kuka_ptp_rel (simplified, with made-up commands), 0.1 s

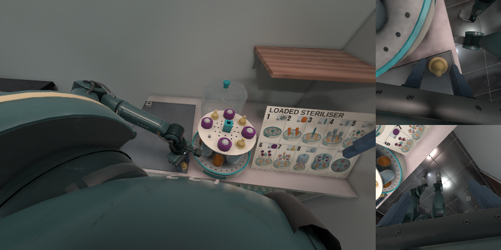R joints 106 52 -86 112 -75 101 -118, 404 -213 357, 0 0 -100, 0 -100 0, 110. L joints 54 64 -97 125 -123 60 -23, 283 211 30, 0 -17 -99, -100 1 0, 46. Torso joints 490. Base. Head 36 49. Camera 92 46 595, 53 39 -75, 59 -80 0

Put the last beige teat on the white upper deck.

; hold
